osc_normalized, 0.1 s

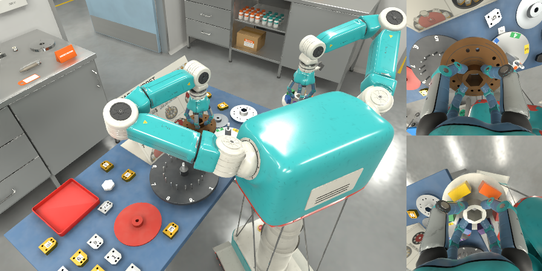R 287 -184 201, -1 0 -100, -82 57 1, 34, tips 0 -23 122, 24 0 122, 0 24 122, -23 0 122. L 328 244 189, 1 -1 -100, 83 -56 1, 34, tips 0 25 122, 24 0 122, 0 -23 123, -23 0 123. Base. Camera -421 544 908, 66 -28 -70, -40 -91 -2

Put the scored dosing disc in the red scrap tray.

[0.000, 0.000, 0.000, 0.000, 0.000, 0.000, 0.69, 0.000, 0.000, 0.000, 0.000, 0.000, 0.000, 0.000, 0.000, 0.000, 0.000, 0.000, 0.000, -0.012, 0.145, 0.009, -0.004, -0.002, 0.074, 0.70, 0.000, 0.000, 0.000, 0.000, 0.000, 0.000, 0.000, 0.000, 0.000, 0.000, 0.000, 0.000, 0.000, 0.000, 0.000]
